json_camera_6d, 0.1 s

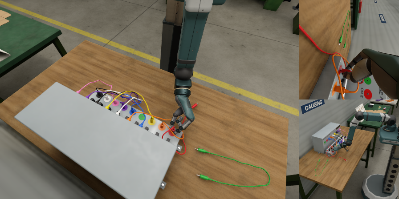R 99 121 584, -56 80 22, 61 58 -54, 1, tips 15 36 124, 16 58 126, 7 45 63. Camera 1447, -1 -55 -83
{"arm": {"position": [0.099, 0.121, 0.584], "rotation": [0.560, 0.173, 0.810, 0.609, 0.577, -0.544], "gripper": 0.001, "thumb": [0.015, 0.036, 0.124], "index": [0.016, 0.058, 0.126], "middle": [0.007, 0.045, 0.063]}}

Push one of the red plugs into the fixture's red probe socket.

{"arm": {"position": [0.098, 0.122, 0.581], "rotation": [0.640, 0.079, 0.764, 0.564, 0.627, -0.537], "gripper": 0.000, "thumb": [0.014, 0.036, 0.124], "index": [0.016, 0.057, 0.126], "middle": [0.006, 0.045, 0.064]}}
